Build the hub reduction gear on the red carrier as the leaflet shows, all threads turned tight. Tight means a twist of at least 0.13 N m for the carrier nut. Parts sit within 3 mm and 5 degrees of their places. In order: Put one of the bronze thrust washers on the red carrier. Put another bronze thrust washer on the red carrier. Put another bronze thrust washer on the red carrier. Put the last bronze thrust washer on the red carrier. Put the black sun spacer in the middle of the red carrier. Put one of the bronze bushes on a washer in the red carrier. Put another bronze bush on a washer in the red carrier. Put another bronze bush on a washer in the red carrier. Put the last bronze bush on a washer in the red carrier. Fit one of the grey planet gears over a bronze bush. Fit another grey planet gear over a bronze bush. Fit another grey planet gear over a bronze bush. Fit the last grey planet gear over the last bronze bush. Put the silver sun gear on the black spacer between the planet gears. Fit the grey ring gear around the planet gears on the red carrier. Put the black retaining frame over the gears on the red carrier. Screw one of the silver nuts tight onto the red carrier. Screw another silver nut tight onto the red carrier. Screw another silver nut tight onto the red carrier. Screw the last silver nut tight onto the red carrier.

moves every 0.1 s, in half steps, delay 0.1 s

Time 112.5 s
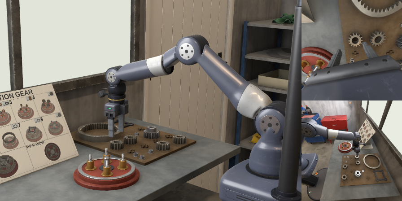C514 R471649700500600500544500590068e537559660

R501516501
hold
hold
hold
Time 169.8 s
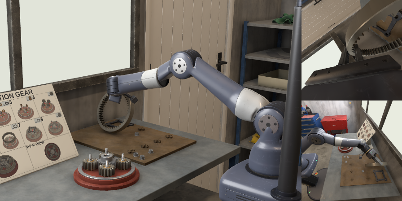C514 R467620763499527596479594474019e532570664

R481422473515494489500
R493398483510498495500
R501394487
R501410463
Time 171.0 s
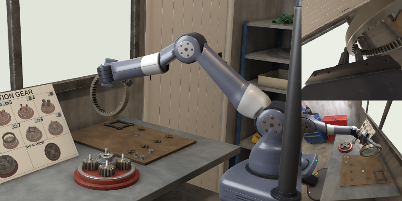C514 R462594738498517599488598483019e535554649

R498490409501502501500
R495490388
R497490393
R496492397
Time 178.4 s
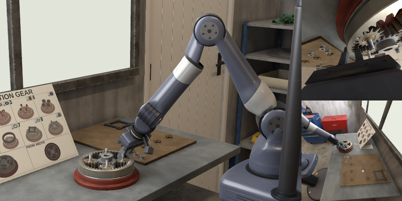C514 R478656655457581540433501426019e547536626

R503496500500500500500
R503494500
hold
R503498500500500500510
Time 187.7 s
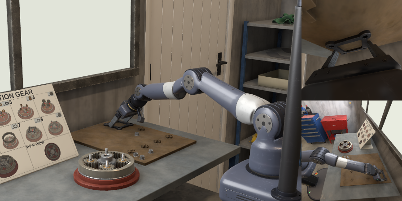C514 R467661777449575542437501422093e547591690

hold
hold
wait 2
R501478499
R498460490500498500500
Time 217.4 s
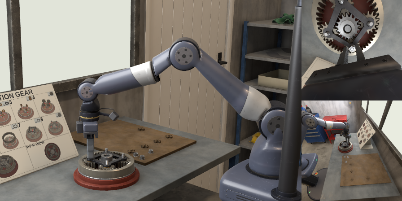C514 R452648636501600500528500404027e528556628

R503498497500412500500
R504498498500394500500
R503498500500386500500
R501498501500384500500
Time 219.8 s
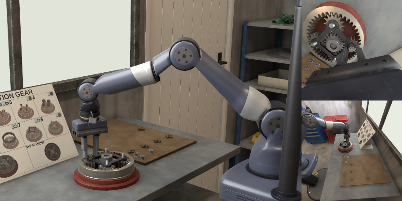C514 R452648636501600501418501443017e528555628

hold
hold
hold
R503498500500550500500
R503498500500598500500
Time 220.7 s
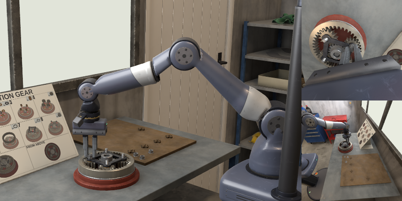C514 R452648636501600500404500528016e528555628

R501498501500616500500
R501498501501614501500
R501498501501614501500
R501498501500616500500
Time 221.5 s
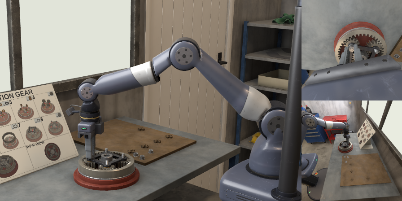C514 R452648636501600500544499590016e528555627

R501498501501616501500
R501498501501614501500
R501498501500614500500
R503498503500616500500
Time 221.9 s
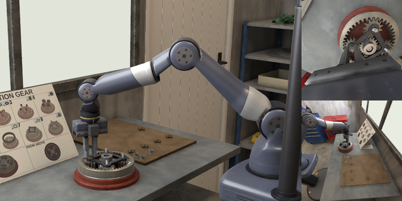C514 R452648636501600500597499524016e528555628

R503498503501614501500
R503498503503616500500
R503498503501614499500
R503498503500614500500
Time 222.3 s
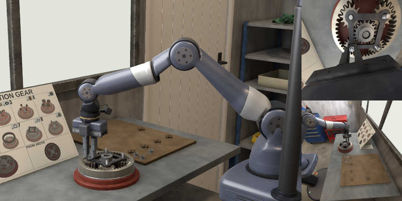C514 R452648636501600500581500441016e528556628

R503498503500616500500
R503498503500606500500
R503498503500568500500
hold
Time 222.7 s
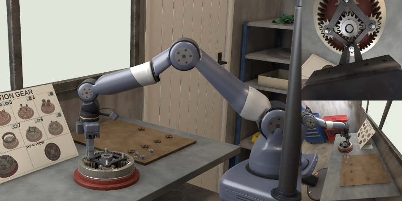C514 R452648636501600500514500401016e528556628

hold
hold
R504498501500488500511
R504498501500474500500
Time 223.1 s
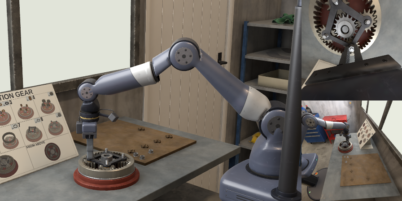C514 R452648636501600500510500401018e528555628

R503498500500456500500
R503498500500436500500
R503498500500412500500
R503498500500394500500
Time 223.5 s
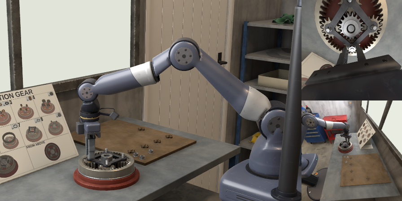C514 R452648636501600500549500413027e528556628

R503498500500386500500
R503498500500382500500
R503498500500382500500
R503498500500382500500
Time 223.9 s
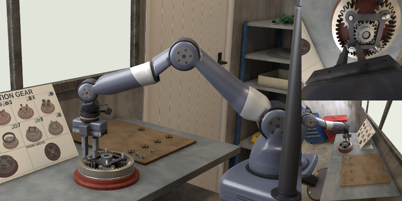C514 R452648636501600501598499481027e528556627

R501498501500384500500
R501498501499382499500
R503498500499384499500
R503498500499384501500
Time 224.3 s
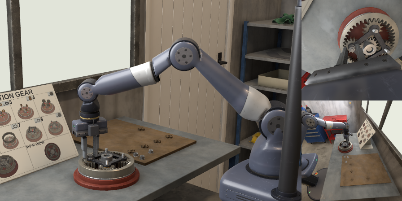C514 R452648636501600501577499564027e528556627

R503498500499382501500
R504498501500384500500
R503498500500382500500
R503498500500384500500
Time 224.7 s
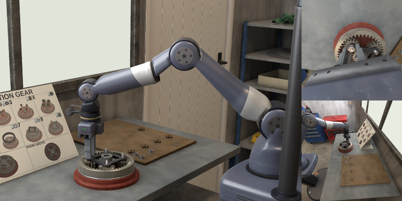C514 R452648636500600500500500600027e528555628

R501498501500382500500
R501498501500384500500
R503498500500382500500
R503498500500384500500
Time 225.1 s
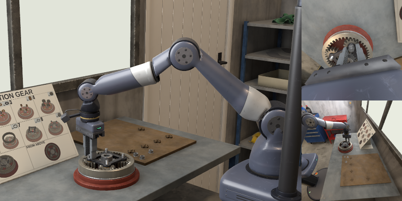C514 R452648636500600500422500563027e528556628

R503496500500382500500
R503498500500384500500
R503498500500384500500
R503498500500392500473
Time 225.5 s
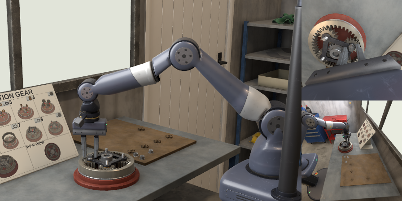C514 R452648636501600500402501479027e528556628

R503498500499434501500
R503498500499476501500
R501498501500496500500
hold
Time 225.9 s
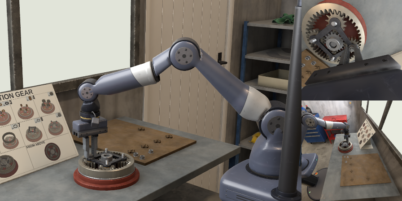C514 R452648636500600500419500442016e528555628

hold
R501498501500548500500
R501498501500594500500
R501498501501610501500
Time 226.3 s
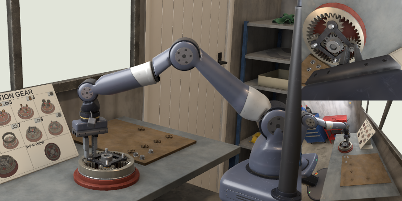C514 R452648636501600500404500472016e528556628

R501498501501612501500
R501498501500612500500
R501498501500612500500
R501498501500612500500
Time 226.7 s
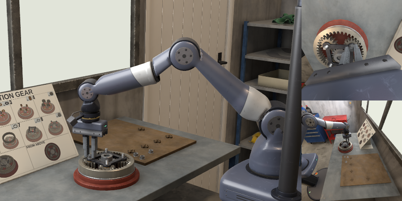C514 R452648636500600500416500554016e528555628

R501498501500610500500
R501498501500612500500
R501498501500610500500
R501498501500612500500
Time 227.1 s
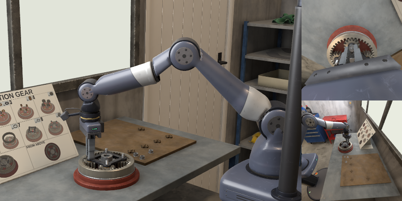C514 R452648636500600500483500599016e528555628

R501498501500612500500
R501498501501612499500
R501498501501610499500
R501498501501612501500
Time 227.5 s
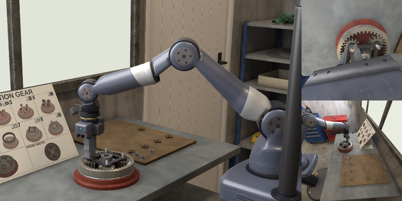C514 R452648636501600500563499578016e528556628

R501498501501610501500
R501498501501610501500
R501498501501610501500
R501498501501592501500
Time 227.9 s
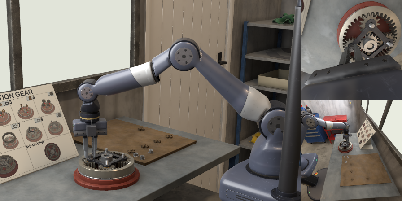C514 R452648636501600500600499506016e528556628

R501498501500574500500
R501498501500562500500
R501498501501550501500
R503498500501528501500
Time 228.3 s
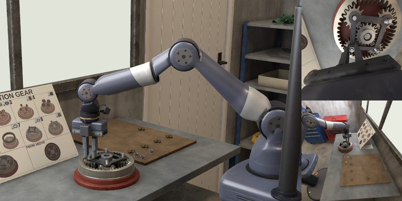C514 R452648636501600501592499461018e528556628

hold
R503498500499504501500
hold
hold
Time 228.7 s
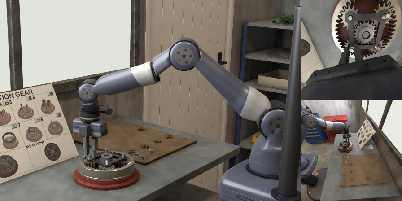C514 R452648636501600500591500458018e528555628

R501498501500502500510
R503498500500502500507
R503498500
hold
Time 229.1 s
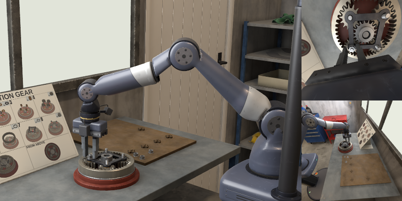C514 R452648636501600501590500457025e528556628

hold
hold
R503476500
R504452504500496500506
R516436515500480500500
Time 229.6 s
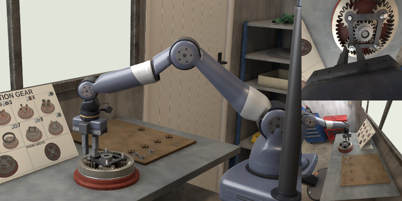C514 R452643636501600501591500458025e530554628

R530436529500462500500
R545464543500444500500
R555498552500432500500
R558514558500426500500
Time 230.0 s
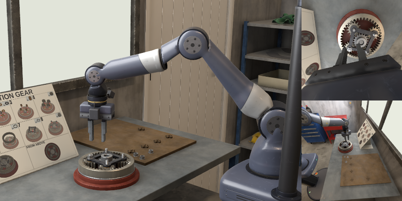C514 R461636645500600501600500496031e537545631

R560518559500422500500
R558518558500422500500
R558516558500424500500
R558516558500422500500
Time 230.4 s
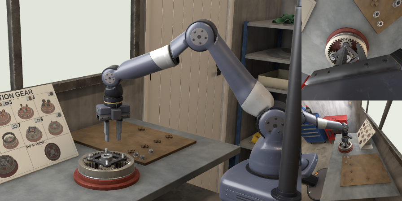C514 R473640658500600500585500552031e544540637

R560518556500422500500
R561518558500424500500
R561518558500422500500
R558518558503422500500
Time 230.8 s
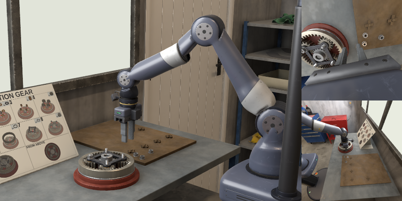C514 R486645670500600500543500591031e549537643

R560518559503422500500
R561516558500424500500
R560518556500424500500
R552520549501432499500
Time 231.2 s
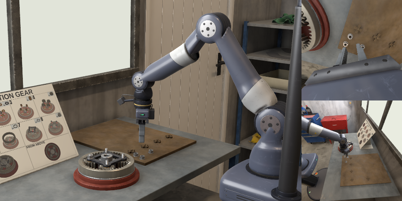C514 R499649683499600500486500599031e554536649

R545522543501442499500
R527528527500466500500
R512530511500486500500
R504520501
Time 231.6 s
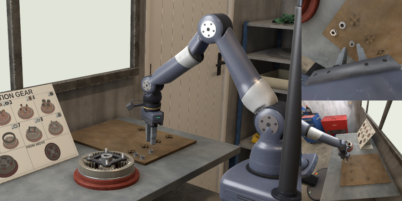C514 R505655689500600500458500591031e554538654

hold
hold
hold
hold
R501516499
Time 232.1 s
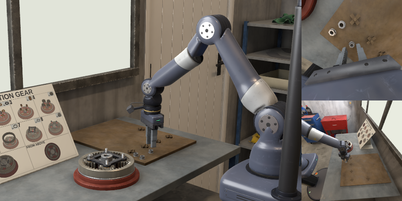C514 R505656689500600500458500591031e554538654

R500530497
R501530499
R501520501
R503510500
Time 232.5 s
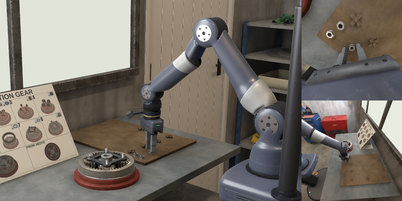C514 R505662689500600500458500591031e551541656

R501502499
hold
R501498501500500500469
hold
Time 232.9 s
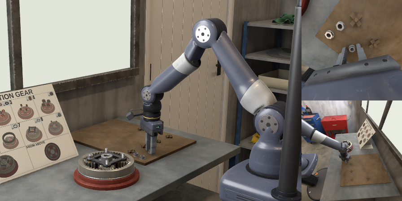C514 R505662689500600500458500591030e551542656

hold
hold
hold
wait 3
R501480499
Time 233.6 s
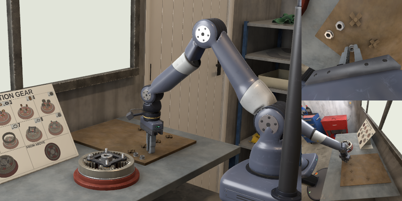C514 R505662689500600500458500591016e551542656

R498462493500494500500
R489456477501476501500
R479460460500456500500
R470466444500440500500
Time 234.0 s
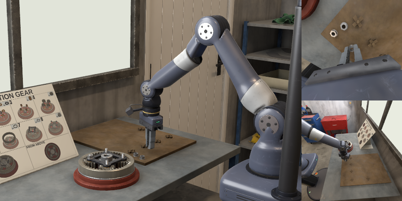C514 R503655686500600500447500585016e553537651

R464472433500430500500
R462476428500426500500
R461476427500424500500
R462476428499424501500
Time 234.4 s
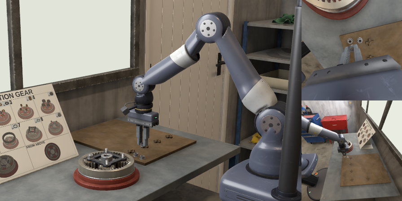C514 R495649671500600501411500545016e552535642

R461476430499424501500
R462476428500424500500
R462478428500426500500
R462478428499426499500
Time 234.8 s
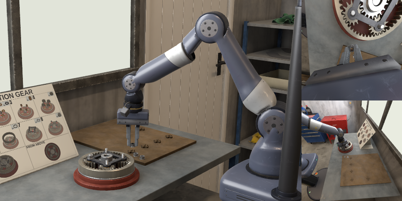C514 R486644655500600501401500488016e550535635

R464478430499424499500
R462476428499422501500
R464476430499426501500
R464476430500426500500
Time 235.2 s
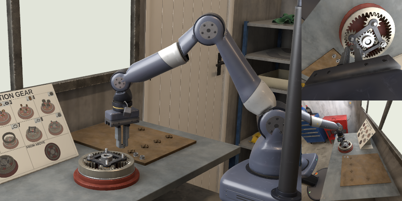C514 R477639639500600500424501436016e546536627

R464480433500426500500
R468496439499434501500
R476514452499448501500
R487526475499470501500
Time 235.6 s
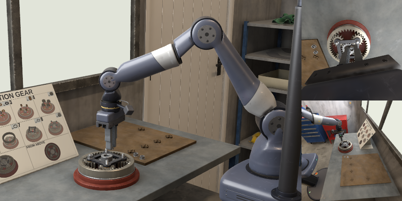C514 R469637625501600501466501406016e542539621

R497530492
R503518500
R503506500500500500500
hold
